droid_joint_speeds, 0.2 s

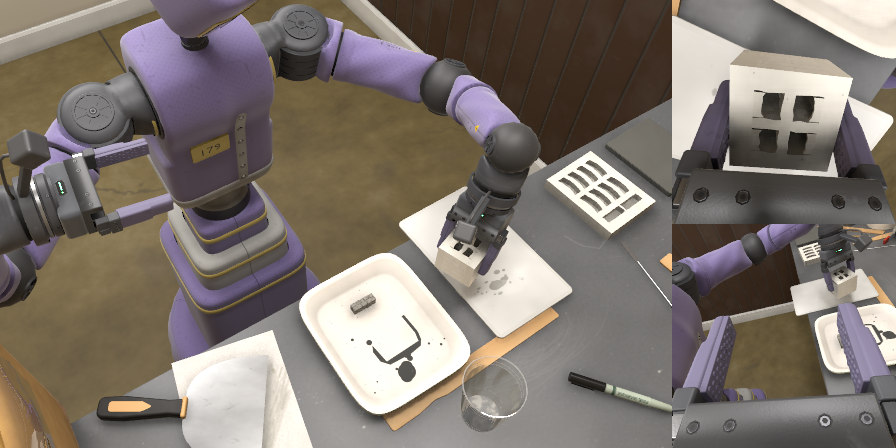R joints 71 53 -2 103 -44 82 -17, 318 -153 338, 8 99 -10, 99 -8 -8, 68. L joints 82 48 -50 80 -93 98 -42, 458 203 83, 12 -33 -93, -94 -33 0, 58. Torso joints 228. Camera 779 -209 835, -50 31 -81, 53 85 0

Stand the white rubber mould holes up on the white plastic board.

[0.00, 0.00, 0.00, -0.01, 0.00, 0.00, 0.00, 0.00, -0.29, 0.44, 0.08, -0.05, 0.00, -0.22, -0.10, 0.24, 0.000]
